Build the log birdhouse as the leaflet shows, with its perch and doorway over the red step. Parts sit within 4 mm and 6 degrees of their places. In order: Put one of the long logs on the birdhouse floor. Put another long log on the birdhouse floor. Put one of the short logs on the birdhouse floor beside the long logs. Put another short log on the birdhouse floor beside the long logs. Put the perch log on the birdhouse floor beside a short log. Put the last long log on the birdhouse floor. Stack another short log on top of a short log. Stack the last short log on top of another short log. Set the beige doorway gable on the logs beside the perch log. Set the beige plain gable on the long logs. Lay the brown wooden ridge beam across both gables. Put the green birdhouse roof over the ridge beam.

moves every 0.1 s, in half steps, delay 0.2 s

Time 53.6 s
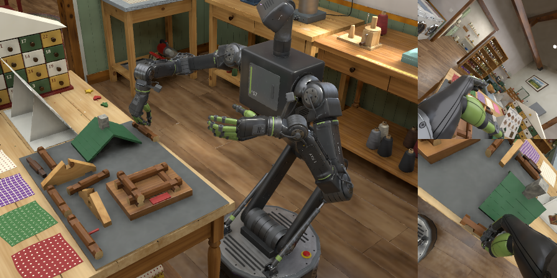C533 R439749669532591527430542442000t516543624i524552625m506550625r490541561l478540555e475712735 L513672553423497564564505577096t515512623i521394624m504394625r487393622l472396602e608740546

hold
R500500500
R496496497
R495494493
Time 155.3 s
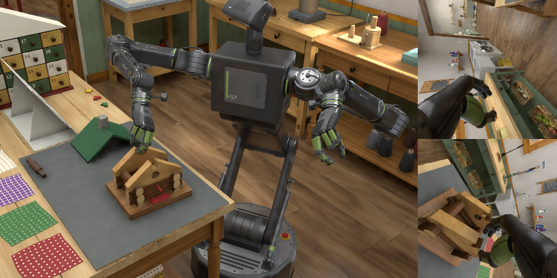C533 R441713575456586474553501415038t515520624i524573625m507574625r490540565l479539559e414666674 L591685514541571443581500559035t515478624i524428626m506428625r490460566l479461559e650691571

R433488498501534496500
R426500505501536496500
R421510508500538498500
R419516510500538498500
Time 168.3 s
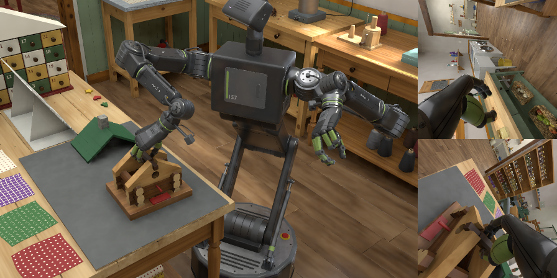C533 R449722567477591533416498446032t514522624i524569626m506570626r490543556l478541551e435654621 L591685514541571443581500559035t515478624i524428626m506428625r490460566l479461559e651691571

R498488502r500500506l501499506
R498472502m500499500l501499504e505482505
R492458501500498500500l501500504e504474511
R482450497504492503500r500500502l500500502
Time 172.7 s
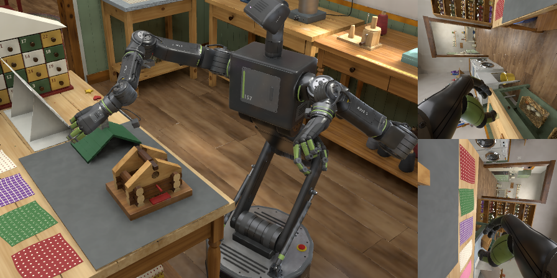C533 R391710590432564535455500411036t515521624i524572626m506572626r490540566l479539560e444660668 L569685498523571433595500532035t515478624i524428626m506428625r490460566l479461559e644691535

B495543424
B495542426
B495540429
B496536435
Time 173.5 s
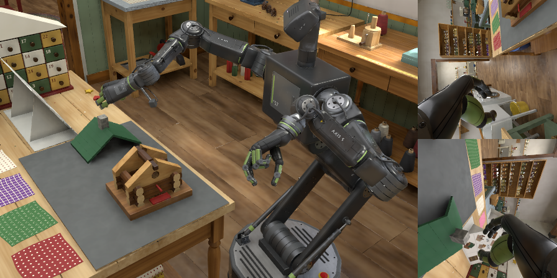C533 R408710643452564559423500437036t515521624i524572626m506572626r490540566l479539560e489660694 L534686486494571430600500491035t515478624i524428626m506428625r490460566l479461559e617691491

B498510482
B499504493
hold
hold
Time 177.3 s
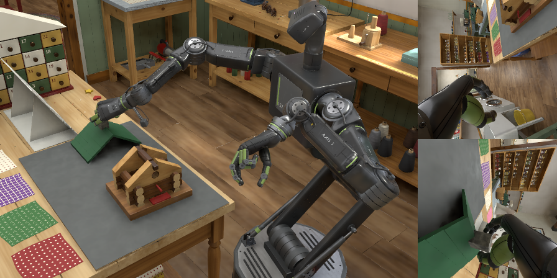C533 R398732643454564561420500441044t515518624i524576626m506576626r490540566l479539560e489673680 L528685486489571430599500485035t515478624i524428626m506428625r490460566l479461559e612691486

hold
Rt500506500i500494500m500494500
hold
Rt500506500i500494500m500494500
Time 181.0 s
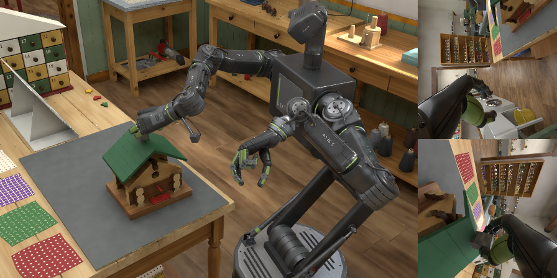C533 R449699567457564564417500444026t515527624i524567626m505567625r490543556l478542551e502661626 L529685486489571430599500485035t515478624i524428626m506428625r490460566l479461559e612691485

hold
R502496502
hold
hold
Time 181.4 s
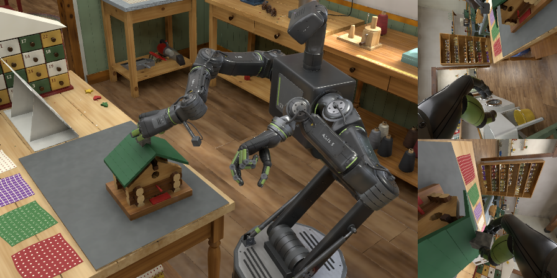C533 R450700566457564564417500444026t515527624i524567626m505567625r490543556l478542551e502662625 L529685486489571430599500485035t515478624i524428626m506428625r490460566l479461559e612691485

hold
R504512503e496520499
R506524501498496498500t502534486e489532502
R504528501e491532503
R501522504e494526497
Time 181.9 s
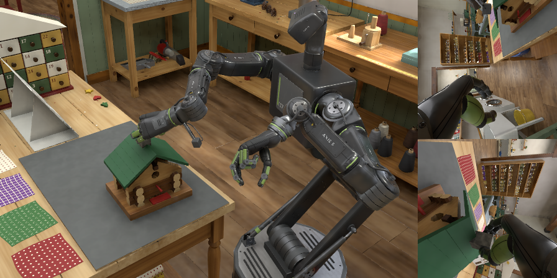C533 R450703566457565563418500443026t515527624i524567626m505567625r490543556l478542551e500666626 L529685486489571430599500485035t515478624i524428626m506428625r490460566l479461559e612691485

R501514504e497522495
R502506502e499518494
R502504502e501512496
R504504503e500510498
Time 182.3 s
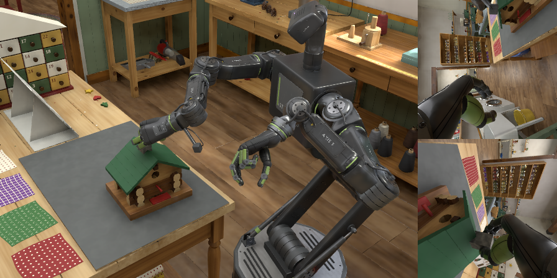C533 R450707566457565562418500443026t515527624i524567626m505567625r490543556l478542551e499671626 L529685486489571430599500485035t515478624i524428626m506428625r490460566l479461559e612690485

Re500508498
R501500504
hold
hold
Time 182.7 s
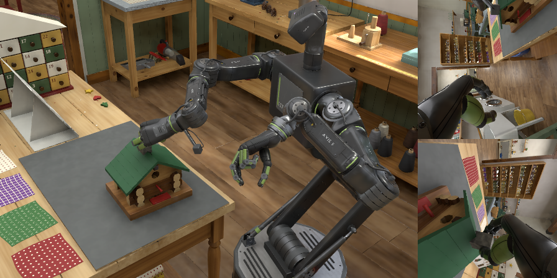C533 R450708566456565562418500443026t515527624i524567626m505567625r490543556l478542551e499672626 L529685486489571430599500485035t515478624i524428626m506428625r490460566l479461559e612691485

hold
R502496502500500500500
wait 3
R501498504t501522493i498488496m500489496
Rt500504499i500498499m500498499
Rt500498500i500502500m500502500
Rt500496500i500504500m500504500
Rt500493500i500506500m500506500r500499501l500499501
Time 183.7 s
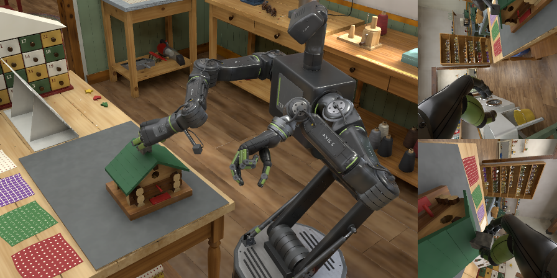C533 R450708566456565562418500443029t515525624i524569625m506569625r490543556l478542551e499672626 L529685486489571430599500485035t515478624i524428626m506428625r490460566l479461559e612691485

Ri500506500m500506500r500499502
Rt500497500i500502500m501502500r500498506l500499504
Rr500499504l501499504
R502492502t500501500r500497504l501499506
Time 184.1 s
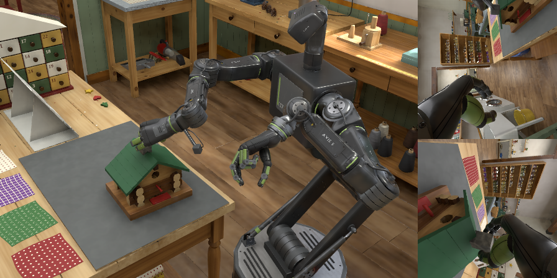C533 R450708566456565562418500443041t514519624i524575625m506575626r490542558l478541552e499672626 L529685486489571430599500485035t515478624i524428626m506428625r490460566l479461559e612691485

R502478502r500499505
R504462503l500499504
R503450505l500500502
R501442504r500500502
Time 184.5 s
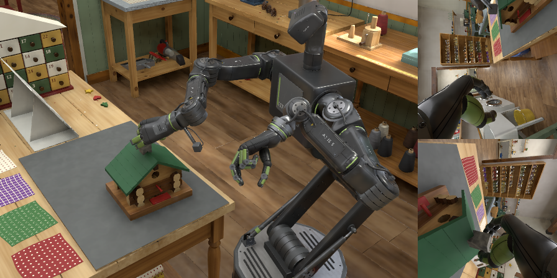C533 R450704566456565562418500443039t515520624i524574625m506574625r490540564l479539558e499670626 L529685486489571430599500485035t515478624i524428626m506428625r490460566l479461559e612691485

R500436502r500500501
R502436502
R501442504
R501448504
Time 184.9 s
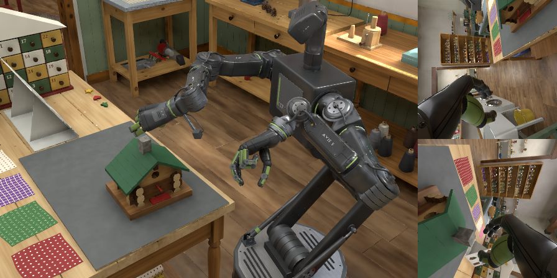C533 R450691566456565562418500443039t515520624i524574625m507574625r490540566l478539559e501664626 L529685486489571430599500485035t515478624i524428626m506428625r490460566l479461559e612691485

R501454504
R502460502
R502468502500502500500
R502476502
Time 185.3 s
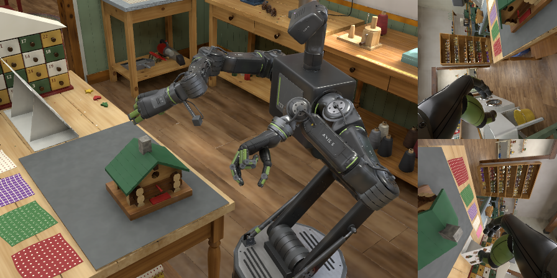C533 R450681566457565562418500443039t515520624i524574625m506574625r490540566l478539559e503659625 L529685486489571430599500485035t515478624i524428626m506428625r490460566l479461559e612691485

R501486504
hold
hold
hold
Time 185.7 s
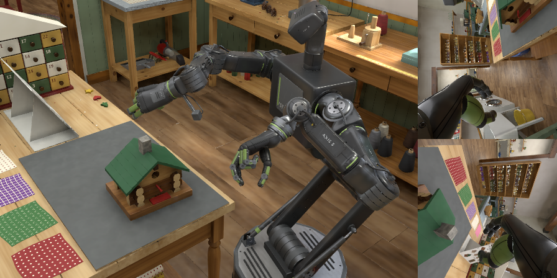C533 R450678566457565563417500444039t515520624i524574625m506574625r490540566l478539559e504658624 L529685486489571430599500485035t515478624i524428626m506428625r490460566l479461559e611691485

hold
hold
hold
hold
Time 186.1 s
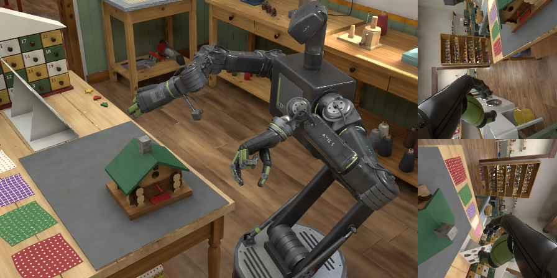C533 R450678566457565563417500444039t515520624i524574625m506574625r490540566l478539559e504658624 L529685486489571430599500485035t515478624i524428626m506428625r490460566l479461559e612691485

hold
hold
hold
hold
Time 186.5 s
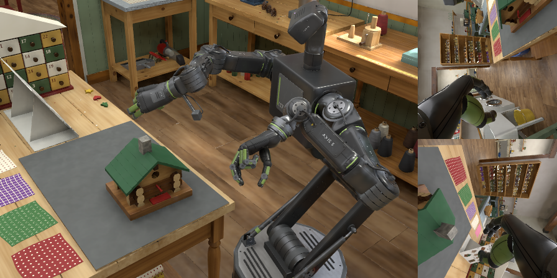C533 R450678566457565563417500444039t515520624i524574625m506574625r490540566l478539559e504658624 L529685486489571430599500485035t515478624i524428626m506428625r490460566l479461559e612691485

done
